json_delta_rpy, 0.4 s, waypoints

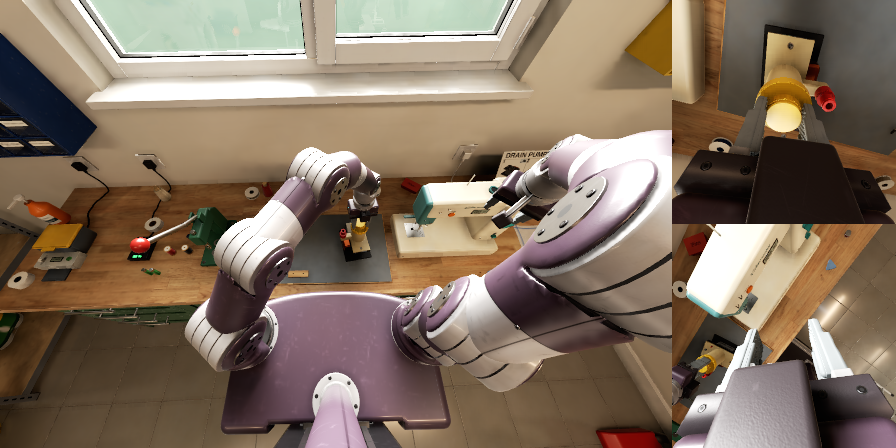R 306 -410 447, 27 -24 -93, -68 -74 -1, 56. L 437 -99 184, 0 0 -100, -14 99 0, 39. Base. Camera 10 -3 889, 52 -1 -86, -2 -100 0

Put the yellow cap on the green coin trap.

{"right": {"position": {"x": -0.4, "y": -0.3, "z": 0.0}, "rotation": {"roll": -0.1, "pitch": -0.1, "yaw": 0.0}}, "left": {"position": {"x": 0.2, "y": -1.0, "z": 0.3}, "rotation": {"roll": -0.4, "pitch": -0.1, "yaw": 0.3}, "grip": 0.57}, "base": {"forward": -0.8, "left": 0.6, "turn_left": 0.0}}
